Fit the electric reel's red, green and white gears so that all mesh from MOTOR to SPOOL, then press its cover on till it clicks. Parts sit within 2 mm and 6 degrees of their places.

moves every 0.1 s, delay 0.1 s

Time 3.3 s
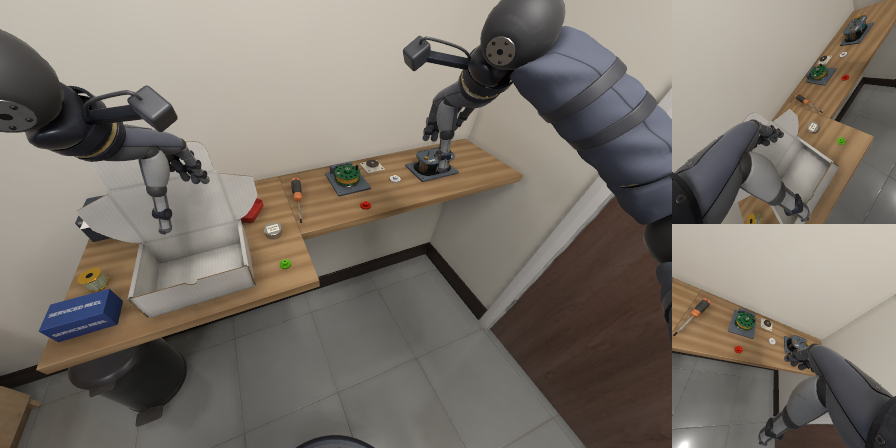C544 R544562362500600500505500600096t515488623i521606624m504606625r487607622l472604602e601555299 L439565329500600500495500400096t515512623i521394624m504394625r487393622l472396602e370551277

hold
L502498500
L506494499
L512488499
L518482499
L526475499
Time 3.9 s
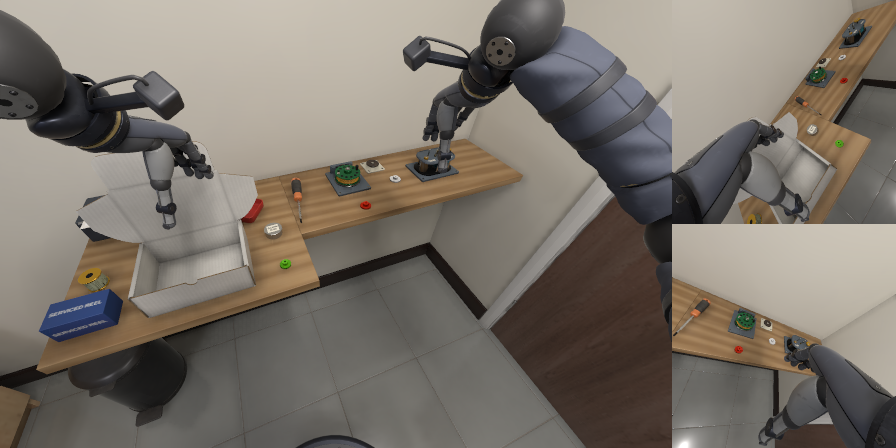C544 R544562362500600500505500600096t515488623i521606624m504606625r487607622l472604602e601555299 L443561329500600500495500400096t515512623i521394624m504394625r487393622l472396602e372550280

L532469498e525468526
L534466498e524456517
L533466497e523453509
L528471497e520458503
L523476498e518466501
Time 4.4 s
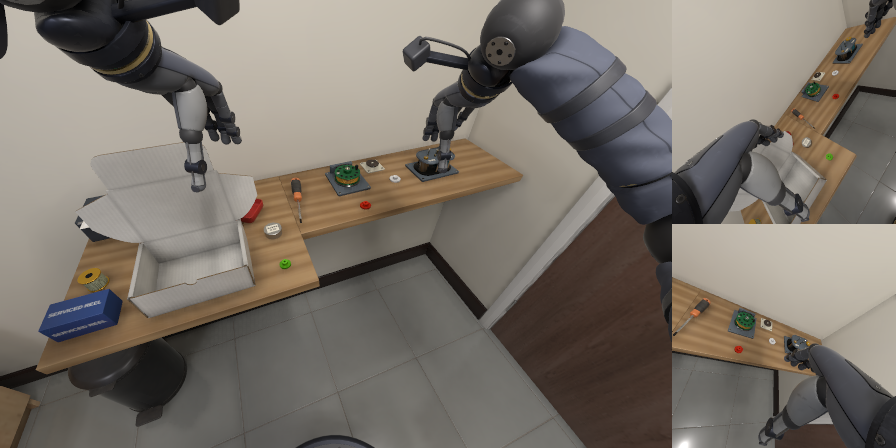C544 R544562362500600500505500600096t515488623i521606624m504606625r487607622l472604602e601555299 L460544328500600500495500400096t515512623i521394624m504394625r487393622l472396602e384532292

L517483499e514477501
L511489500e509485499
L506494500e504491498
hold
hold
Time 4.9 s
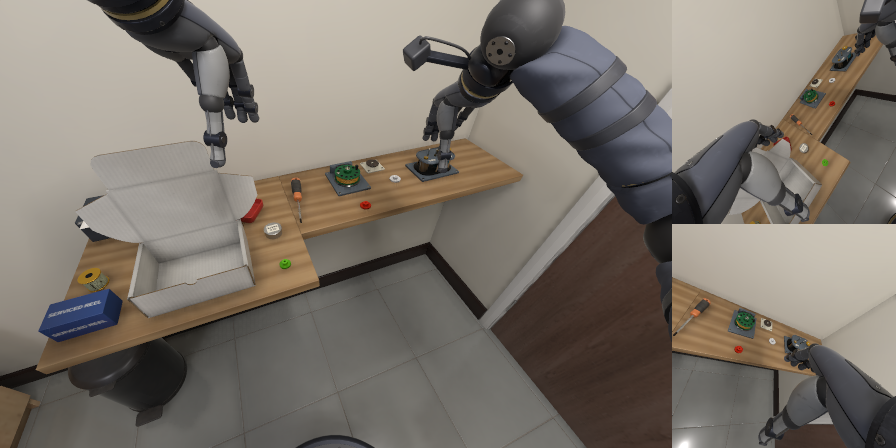C544 R544562362500600500505500600096t515488623i521606624m504606625r487607622l472604602e601555299 L467537327500600500495500400096t515512623i521394624m504394625r487393622l472396602e391520291

hold
hold
B504500503
B514500510
B527500519
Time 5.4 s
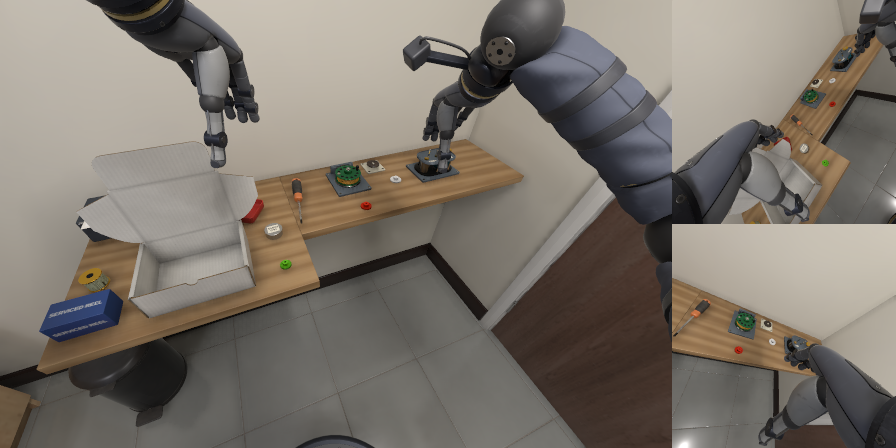C544 R544562362500600500505500600096t515488623i521606624m504606625r487607622l472604602e601555300 L467537327500600500495500400096t515512623i521394624m504394625r487393622l472396602e391520292

B540501528
L498502506 B550502536
R498502504 B557502541
B560502541
L499500499 B560502542
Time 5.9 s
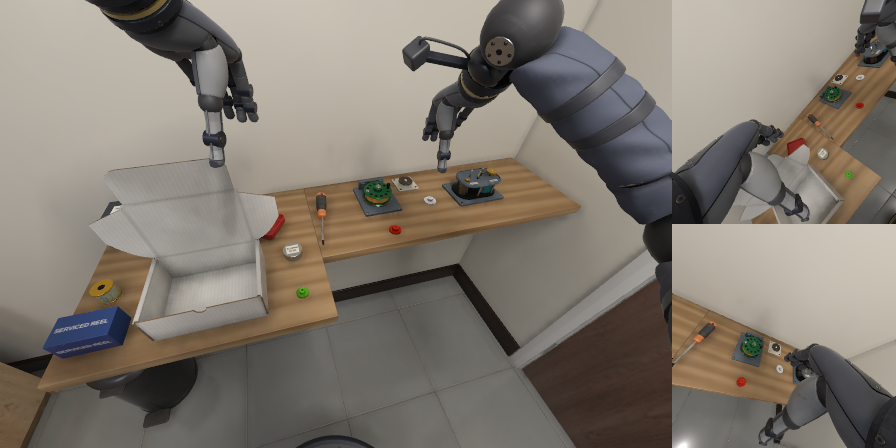C544 R544562362500600500505500600096t515488623i521606624m504606625r487607622l472604602e602555294 L466537327500600500495500400096t515512623i521394624m504394625r487393622l472396602e392520289

L500500499 B558502541
B552502537
B543502530
B531501521
B518501511
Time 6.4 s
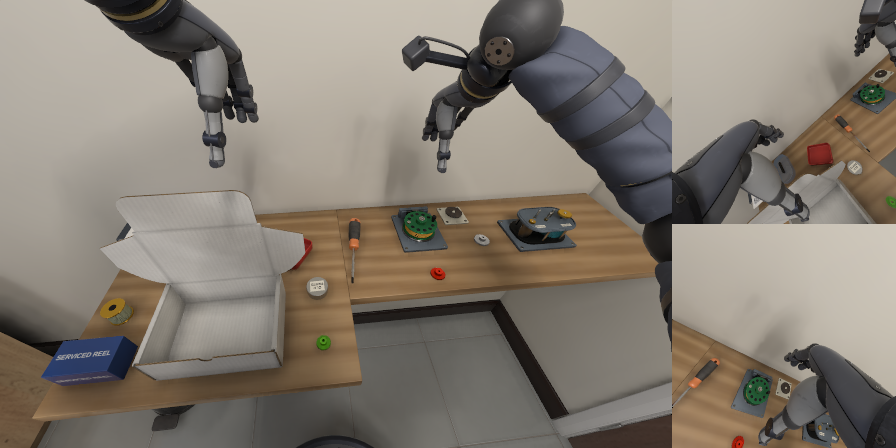C545 R544562362500600499505501600096t515488623i521606624m504606625r487607622l472604602e601555296 L466538327500600499495499400096t515512623i521394624m504394625r487393622l472396602e391520289

R502497495 L502498495
hold
hold
hold
hold
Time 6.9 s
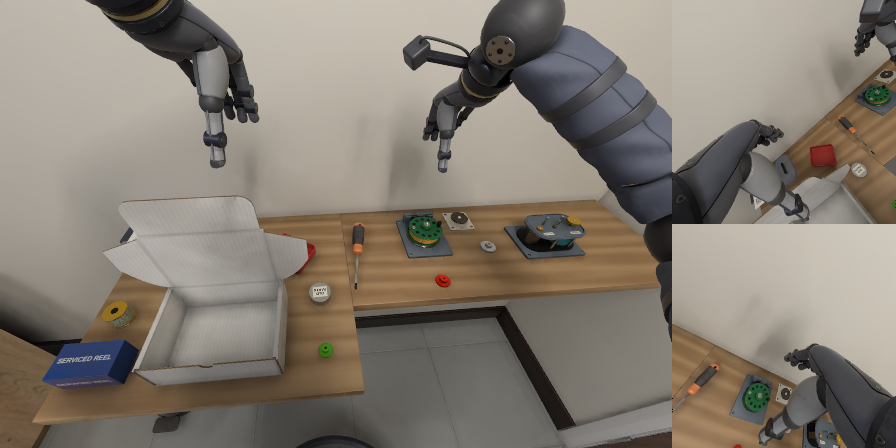C544 R544562362500600500505500600096t515488623i521606624m504606625r487607622l472604602e601555300 L466537327500600500495500400096t515512623i521394624m504394625r487393622l472396602e391520292

R500501501
hold
hold
hold
hold
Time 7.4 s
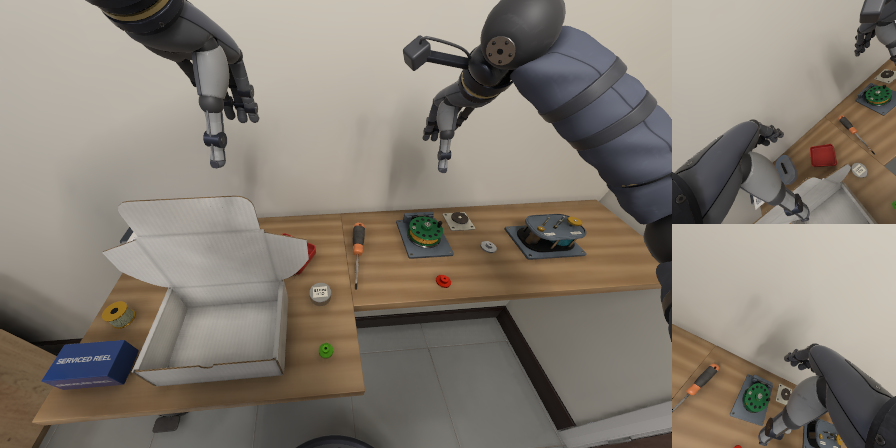C544 R544562362500600500505500600096t515488623i521606624m504606625r487607622l472604602e601555300 L466538327500600500495500400096t515512623i521394624m504394625r487393622l472396602e391520292

B500500500
Ri498500500m500487500r500495501
Ri496500500m500461491r500472499l501485506
Ri495500500m501444468r501440477l505454502
Rm502456454r502443452l507438477
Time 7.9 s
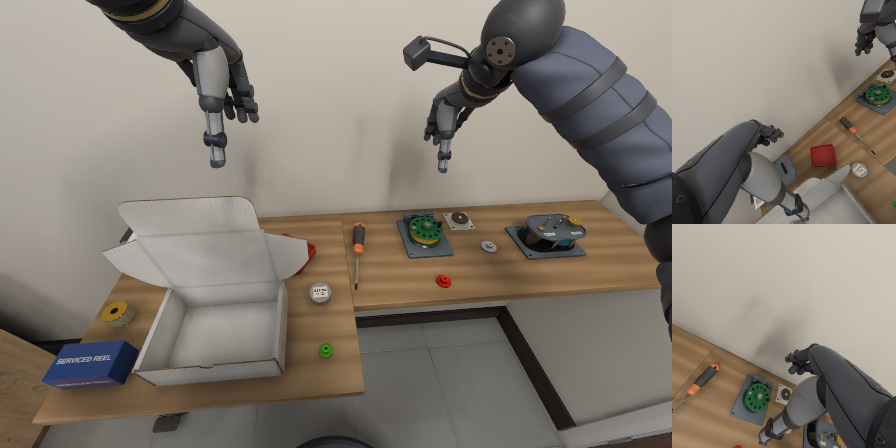C544 R544562362500600500505500600088t515488623i518605624m504576620r487585622l473594607e601555299 L466538327500600500495500400096t515512623i521394624m504394625r487393622l472396602e391520291

Ri498500500m502479461r506469449l506455454
Rm501495481r502493473l504484459
Rr500500492
Rm500500498r500501496l501500495
Rm500500499l501500498
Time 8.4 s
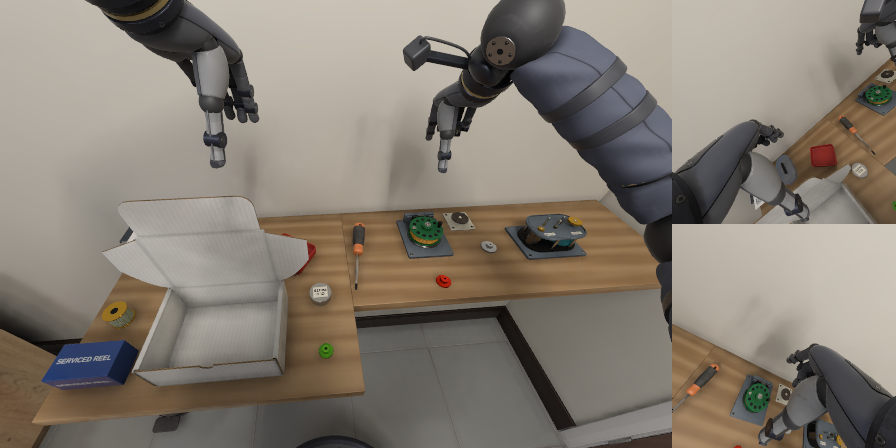C544 R544562362500600500505500600071t515488623i515605624m506543575r491540569l478539561e601555299 L466538327500600500495500400096t515512623i521394624m504394625r487393622l472396602e391520291

R498501500500500501500
R495502499500499503500
R491504498499499506500e503503499
R488506497498499509500e505502497
R484507495498498512500e507504495
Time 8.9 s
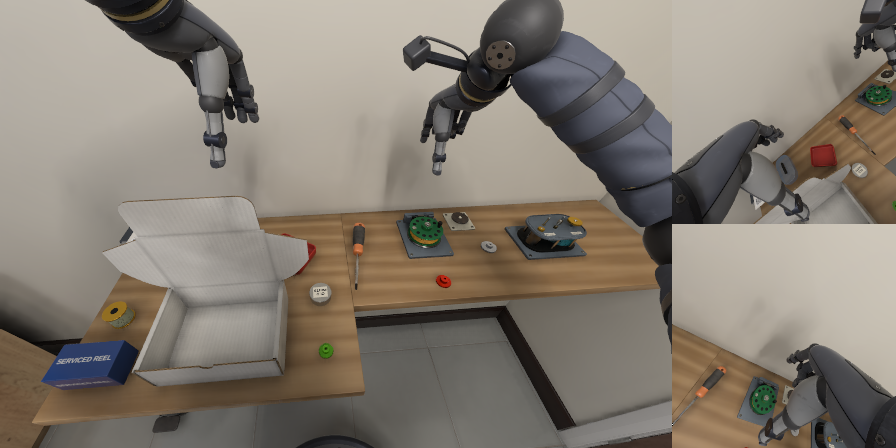C544 R541563362493600499504501600072t515488623i515606624m506544574r491540566l479539560e601556299 L466538327500600500495500400096t515512623i521394624m504394625r487393622l472396602e391520291

R480508493497498515500e507506495
R477508491496498519500e508506494
R473507488494498522500e509507493
R471505485492499524500e508508493
R469502482490500527500e509509492
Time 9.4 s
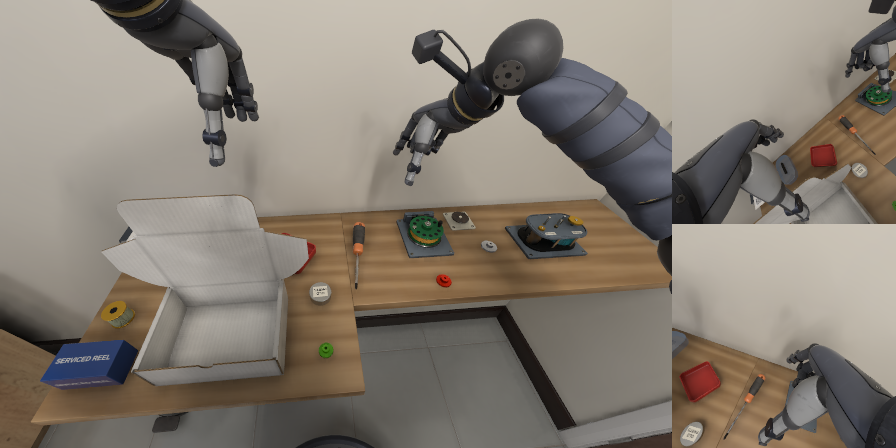C544 R529566357465593492499509600072t515488623i515606624m506544574r491540566l479539560e605558296 L466537327500600500495500400096t515512623i521394624m504394625r487393622l472396602e391520291

R469498479487501530500e511510490
R470494477483502533500e513511488
R472487477480504535500e513510487
R476481478477506537500e512510487
R481474481473507539500e511510487
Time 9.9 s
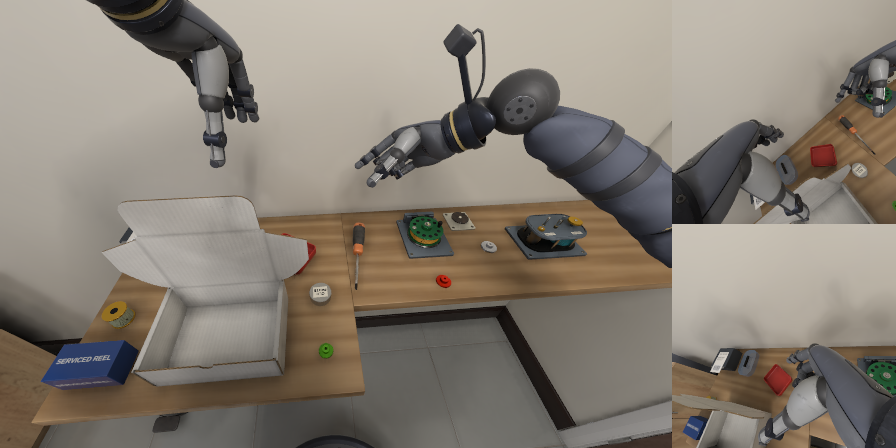C544 R509562344416547472490537592072t515488623i515606624m506544574r491540566l479539560e611563291 L466538327500600500495500400096t515512623i521394624m504394625r487393622l472396602e391520291

R488468488469508540500e512511486
R496462498466510542500e509510488
R505460509462511543500e509511488
R516460520460512545500e506511490
R526465531458513546500e505511491
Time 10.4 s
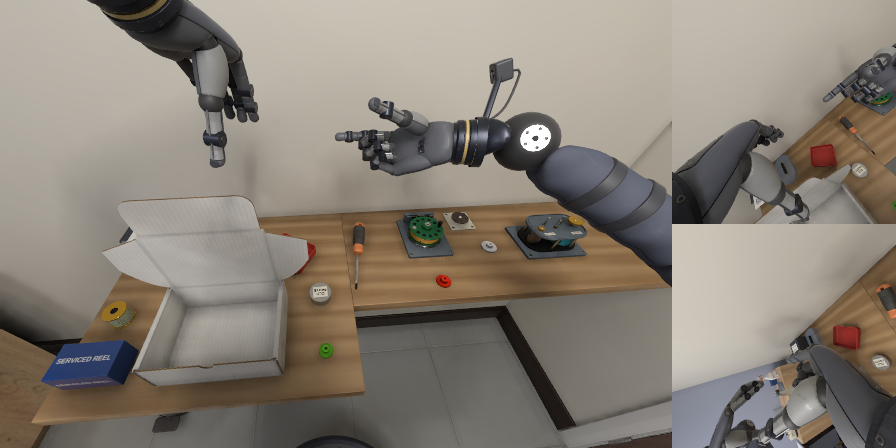C544 R506539343410459489461569561072t515488623i515606624m506544574r491540566l479539560e616568284 L466537327500600500495500400096t515512623i521394624m504394625r487393622l472396602e391520291

R537474540456513546500e504510492
R546487545455514546500
R553503547454515547500
R557520546454515547500
R558536541455516546500
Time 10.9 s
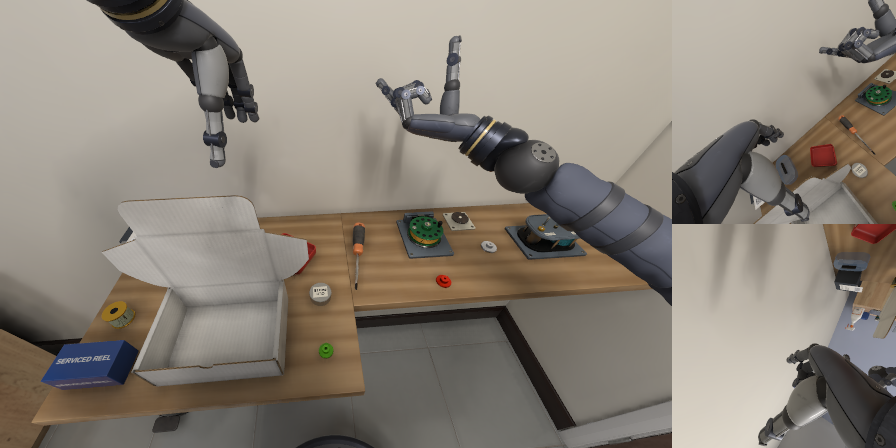C544 R532531369476426563415547523072t515488623i515606624m506544574r491540566l479539560e619573280 L466537327500600500495500400096t515512623i521394624m504394625r487393622l472396602e391520291

R557550534456518544500
R553563524456519542500
R550571512457521541500
R547575500459523540500e505506489
R543573488462523538500
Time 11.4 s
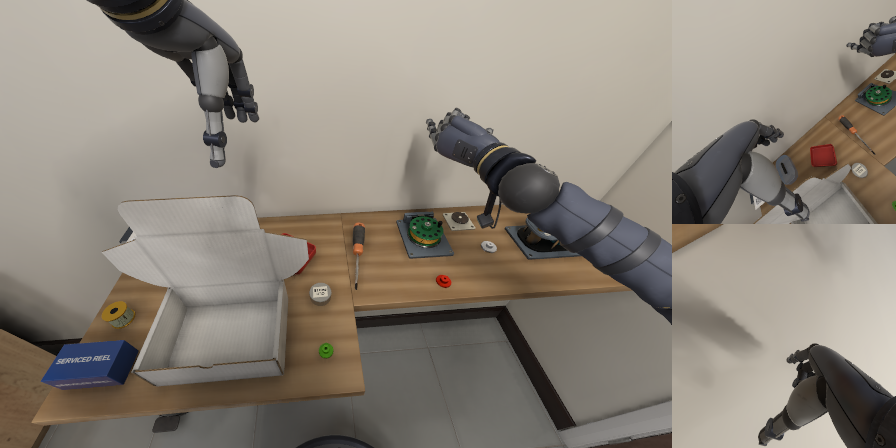C544 R561561384535496593406498535072t515488623i515606624m506544574r491540566l479539560e621579274 L466537327500600500495500400096t515512623i521394624m504394625r487393622l472396602e391520291

R540564478465523535500
R538552473470522532500
R535539471475520529500
R531527470478519527500
R528518471482518525500
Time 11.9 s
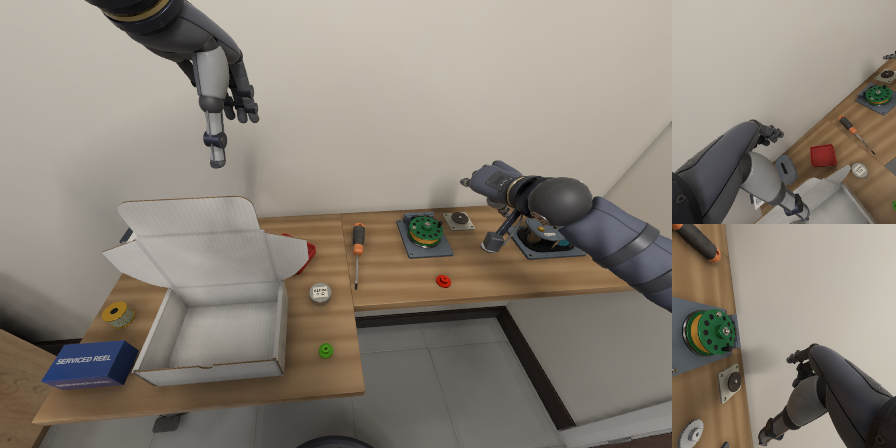C544 R583597371544573553439480577072t515488623i515606624m506544574r491540566l479539560e626579265 L466538327500600500495500400096t515512623i521394624m504394625r487393622l472396602e391520291

R524512473485517522500e509495480
R519508475487515520500e507496483
R515505477488514518500e507494484
R512502480490512515500e506493486
R509500483491510513500e504494490
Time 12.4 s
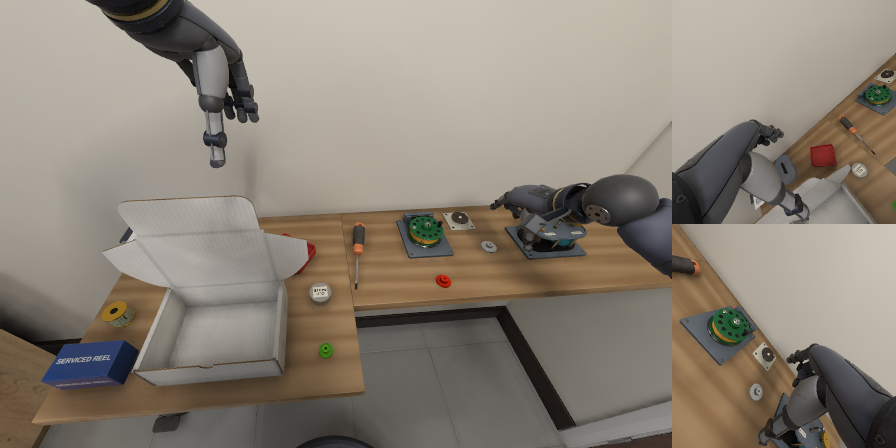C544 R595604354516597517476488596072t515488623i515606624m506544574r491540566l479539560e631576254 L466538327500600500495500400096t515512623i521394624m504394625r487393622l472396602e391520291

R507499485493509511500
R505499488494507508500
R504499491496505506500
R502499495497503504500
R501499497
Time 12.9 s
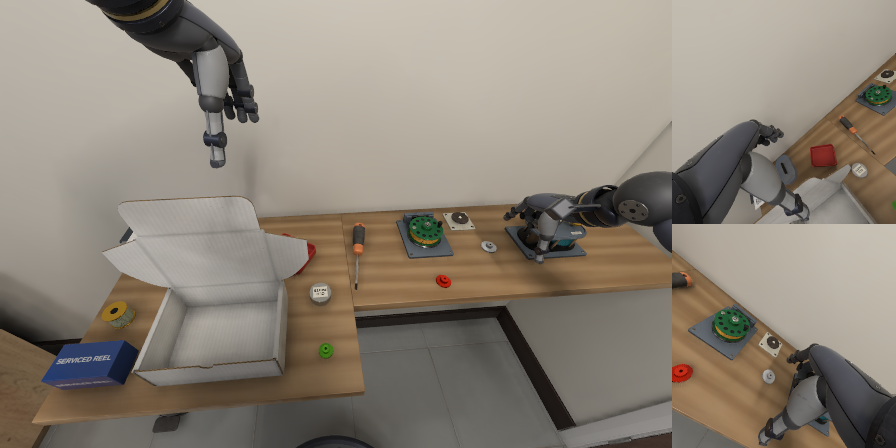C544 R598604346501600505491496599072t515488623i515606624m506544574r491540566l479539560e633572249 L466538327500600500495500400096t515512623i521394624m504394625r487393622l472396602e391520291

hold
R500500500500500500500
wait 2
R500499502t500506502i500494502
R500499506500499500500t500512502i500489502
R501505512500497500500t500511501i500488501
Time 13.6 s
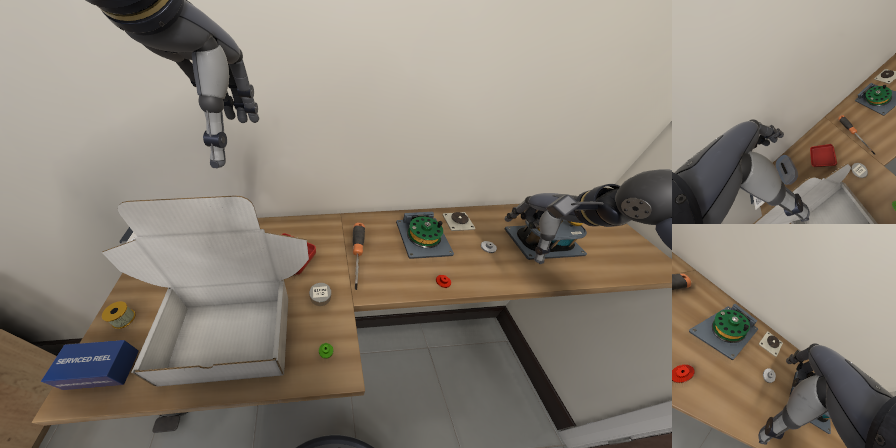C544 R598604347500600503491497600067t515491624i515602625m506544574r491540566l479539560e633572249 L466538327500600500495500400096t515512623i521394624m504394625r487393622l472396602e391520291

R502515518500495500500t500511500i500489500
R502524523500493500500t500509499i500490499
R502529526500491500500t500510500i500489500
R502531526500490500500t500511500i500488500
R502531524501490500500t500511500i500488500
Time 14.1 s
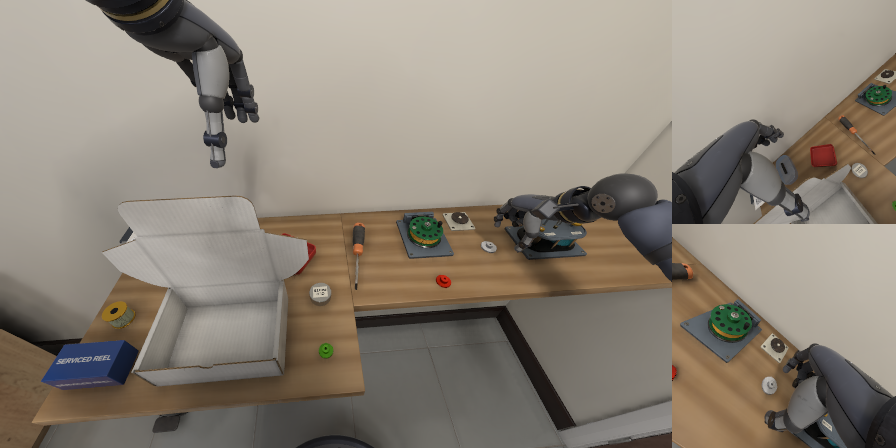C544 R599613357499600503481497598041t515507624i515584625m506544574r491540566l479539560e629579257 L466538327500600500495500400096t515512623i521394624m504394625r487393622l472396602e391520291

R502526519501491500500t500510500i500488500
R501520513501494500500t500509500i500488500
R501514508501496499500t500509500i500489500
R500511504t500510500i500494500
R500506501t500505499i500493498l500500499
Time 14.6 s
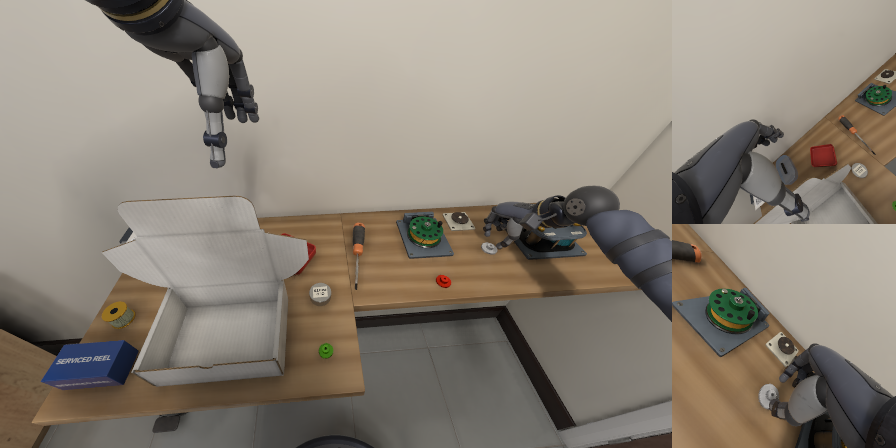C544 R600627366499600503466497594014t515524625i515564626m506543574r491540566l479539560e624586264 L466538327500600500495500400096t515512623i521394624m504394625r487393622l472396602e391520291

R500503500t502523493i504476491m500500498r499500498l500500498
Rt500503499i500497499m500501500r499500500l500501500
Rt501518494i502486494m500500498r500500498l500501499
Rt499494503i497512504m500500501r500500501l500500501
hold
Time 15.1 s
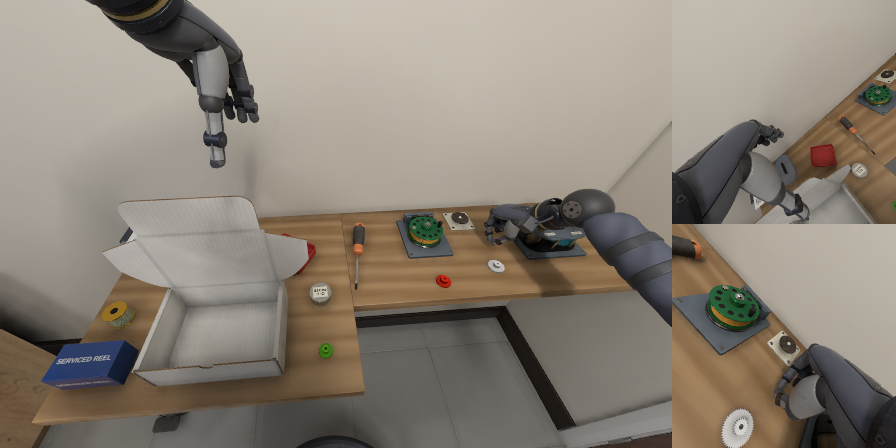C544 R600628366499600504466496594000t516539622i517550622m506544573r490540565l479539559e623587265 L466538327500600500495500400096t515512623i521394624m504394625r487393622l472396602e391520291

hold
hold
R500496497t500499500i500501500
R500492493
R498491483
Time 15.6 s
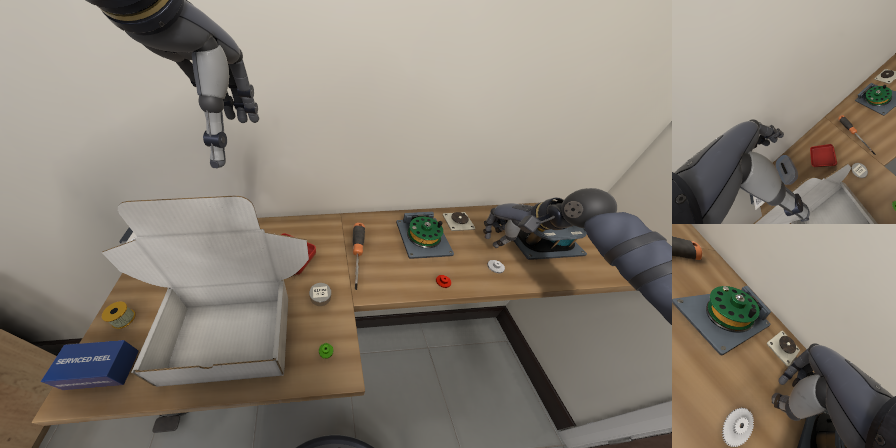C544 R600627365499600504466496594005t515532625i515561625m506544574r490540566l479539560e623586264 L466538327500600500495500400096t515512623i521394624m504394625r487393622l472396602e391520291

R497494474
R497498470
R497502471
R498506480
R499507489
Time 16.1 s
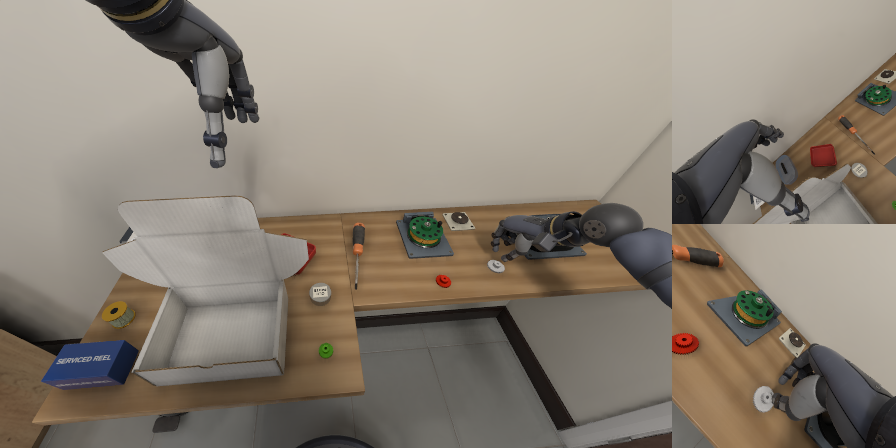C544 R598626352499600504466496594006t515532625i516561625m506544574r490540566l479539560e630582253 L466538327500600500495500400096t515512623i521394624m504394625r487393622l472396602e391520292

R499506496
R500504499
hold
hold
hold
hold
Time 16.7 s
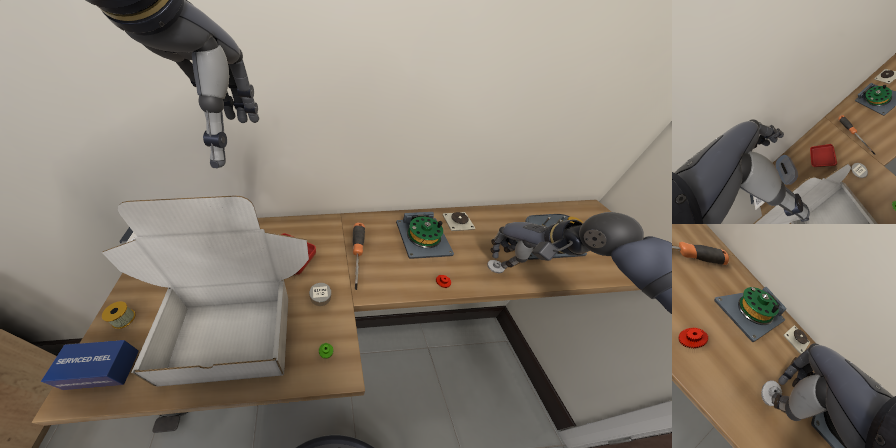C544 R598628350499600504466496594006t515532625i516561625m506544574r490540566l479539560e631581250 L466538327500600500495500400096t515512623i521394624m504394625r487393622l472396602e391520291

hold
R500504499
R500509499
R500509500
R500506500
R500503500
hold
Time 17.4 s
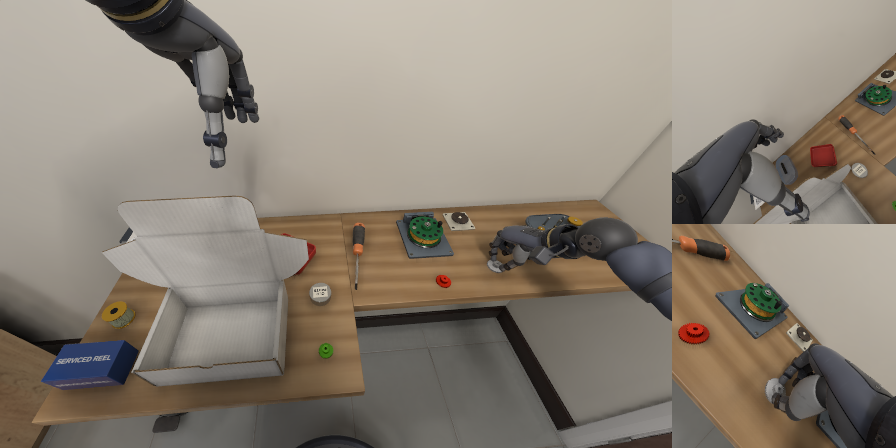C544 R598631350499600504466496594006t515532625i516561625m506544574r490540566l479539560e630582250 L466538327500600500495500400096t515512623i521394624m504394625r487393622l472396602e391520291

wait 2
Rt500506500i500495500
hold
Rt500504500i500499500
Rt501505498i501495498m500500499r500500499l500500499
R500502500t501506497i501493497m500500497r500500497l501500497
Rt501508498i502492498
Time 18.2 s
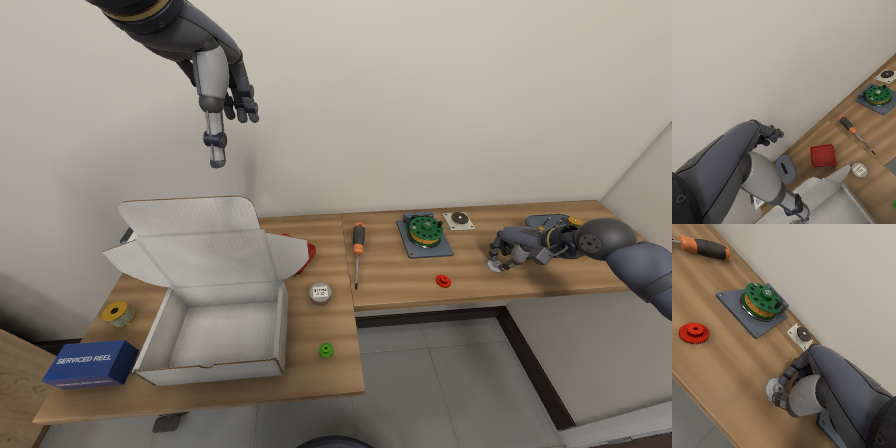C544 R598631350499600504466496594003t515534625i515560626m506544574r490540566l478539560e630582250 L466538327500600500495500400096t515512623i521394624m504394625r487393622l472396602e391520292

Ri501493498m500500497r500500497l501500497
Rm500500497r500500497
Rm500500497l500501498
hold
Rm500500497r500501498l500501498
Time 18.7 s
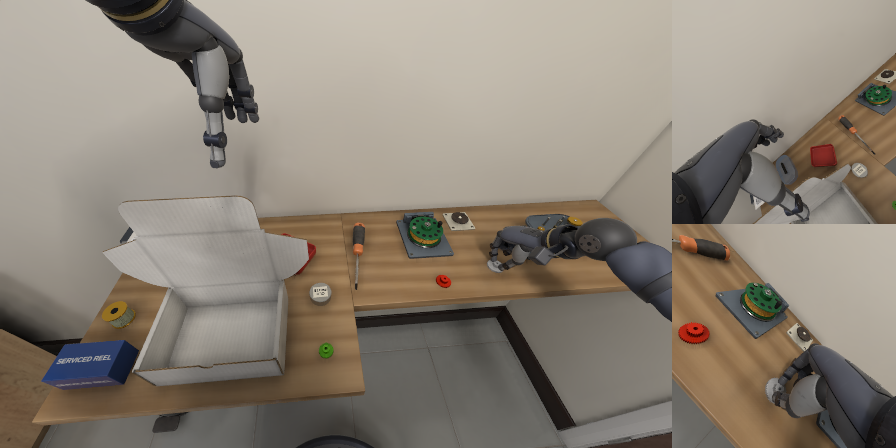C544 R598631350499600504466496594002t515534625i516560626m506544569r490540561l479540555e630582250 L466538327500600500495500400096t515512623i521394624m504394625r487393622l472396602e391520292

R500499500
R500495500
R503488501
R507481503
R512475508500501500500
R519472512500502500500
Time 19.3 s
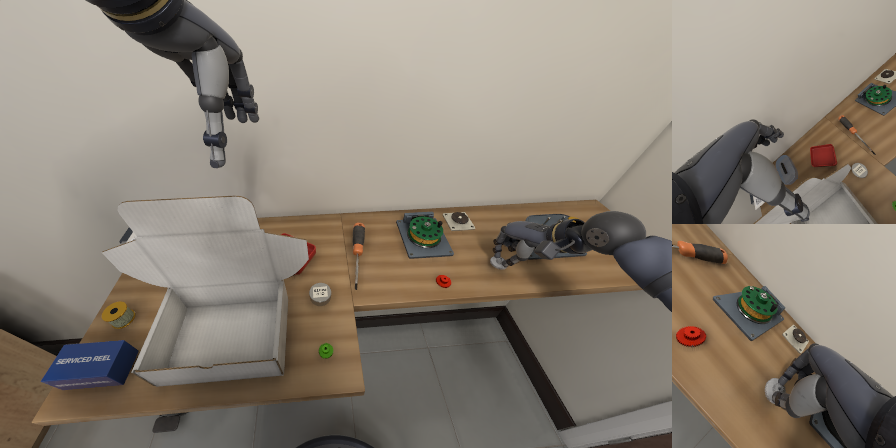C544 R599628350499600503466497594002t515534625i516560626m506544566r490541559l479540554e631581250 L466538327500600500495500400096t515512623i521394624m504394625r487393622l472396602e391520291

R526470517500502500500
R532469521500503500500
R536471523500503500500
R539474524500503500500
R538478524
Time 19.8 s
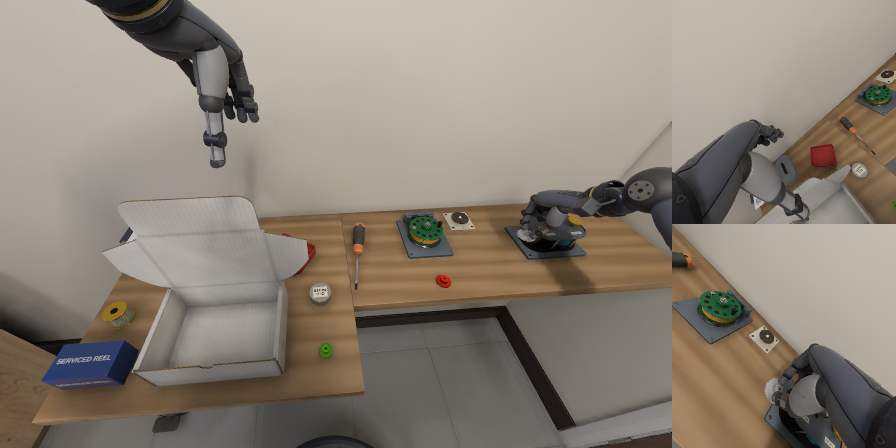C544 R612612359499600503470496595002t515534625i516560626m506544566r490541559l479540554e629578259 L466538327500600500495500400096t515512623i521394624m504394625r487393622l472396602e391520291

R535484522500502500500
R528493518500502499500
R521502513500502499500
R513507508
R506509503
